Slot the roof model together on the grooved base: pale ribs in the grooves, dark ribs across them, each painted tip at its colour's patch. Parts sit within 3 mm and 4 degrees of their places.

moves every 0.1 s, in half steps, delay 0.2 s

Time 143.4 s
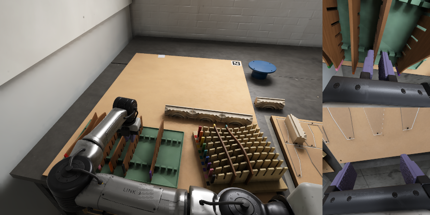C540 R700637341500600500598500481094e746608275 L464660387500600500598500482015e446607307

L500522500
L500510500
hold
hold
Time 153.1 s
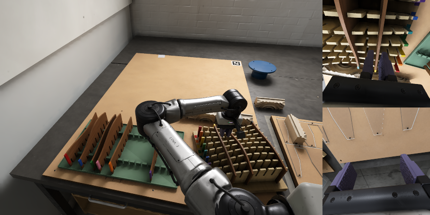C540 R700637341500600500598500481094e746607275 L564655390501600500400500504015e489610367

L366500498500506500500
L366500498499506502500
L367500500499508502500
L367500500500508500500
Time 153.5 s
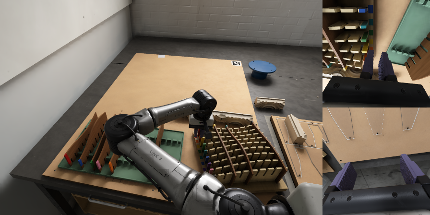C540 R700637341500600500598500481094e746607275 L536655390501600500400501510015e468610349

L368500498500508500500
L375500497501508503500
L392500498501506503500
L426500500500504500500
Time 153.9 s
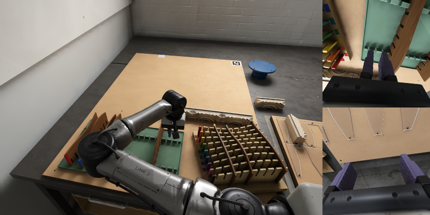C540 R700637341500600500598500481094e746607275 L507655390501600500401501516015e455609330

L461500500
L486500501
hold
hold
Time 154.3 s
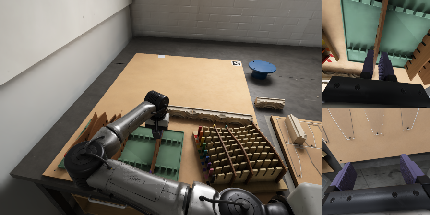C540 R700637341500600500598500481094e746607275 L494655389501600500402501519015e450608320

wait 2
L500508500
L500516500
L500532500
L500542500
